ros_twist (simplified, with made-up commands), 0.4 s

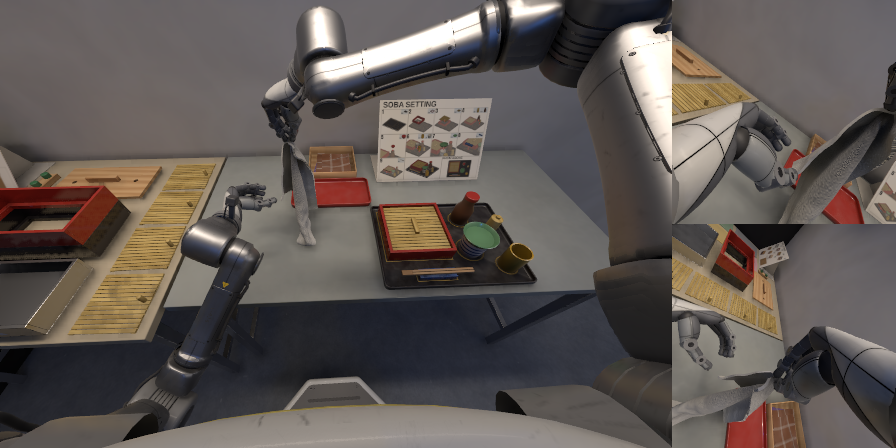R 667 83 1153, 23 -7 -97, 52 85 6, 0, tips 18 44 133, 25 60 135, 6 55 133, -11 54 131. L 617 166 1005, 62 -66 -43, -73 -68 0, 36, tips 14 -25 134, 25 -76 135, 6 -77 135, -11 -77 131. Base. Head -3 50. Camera 132 -3 1451, 64 -3 -77, -5 -100 0

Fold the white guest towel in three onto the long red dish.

right_twist: {linear: {x: 0.001, y: 0.001, z: 0.000}, angular: {x: 0.00, y: 0.00, z: 0.00}}
right_gripper: {position: 0.000}
right_thumb: {thumb_x: 0.000, thumb_y: 0.000, thumb_z: 0.000}
right_index: {index_x: 0.000, index_y: 0.000, index_z: 0.000}
right_middle: {middle_x: 0.000, middle_y: 0.000, middle_z: 0.000}
right_ring: {ring_x: 0.000, ring_y: 0.000, ring_z: 0.000}
left_twist: {linear: {x: 0.007, y: -0.029, z: -0.012}, angular: {x: -0.03, y: -0.03, z: 0.31}}
left_gripper: {position: 0.036}
left_thumb: {thumb_x: 0.000, thumb_y: 0.000, thumb_z: 0.000}
left_index: {index_x: 0.000, index_y: 0.000, index_z: 0.000}
left_middle: {middle_x: 0.000, middle_y: 0.000, middle_z: 0.000}
left_ring: {ring_x: 0.000, ring_y: 0.000, ring_z: 0.000}
cmd_vel: {linear: {x: 0.000, y: 0.000}, angular: {z: 0.000}}
head: {pan: 0.00, tilt: 0.00}
